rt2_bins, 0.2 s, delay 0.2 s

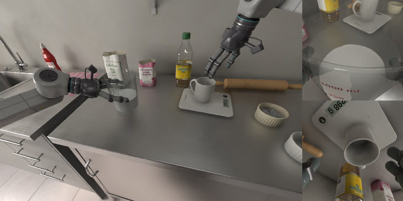R 768 -90 175, 18 19 -97, -73 68 0, 98, tips 0 -58 145, 12 57 147, -12 57 147. L 637 277 121, 51 -76 -41, -83 -56 0, 105, tips 0 61 146, 12 -62 147, -12 -59 147. Camera 248 28 398, 76 25 -60, 26 -96 -7

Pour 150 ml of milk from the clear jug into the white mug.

0 124 93 140 128 128 128 57 128 128 128 128 128 128 128 128 128 126 90 128 127 128 114 73 128 128 128 128 128 128 128 128 128
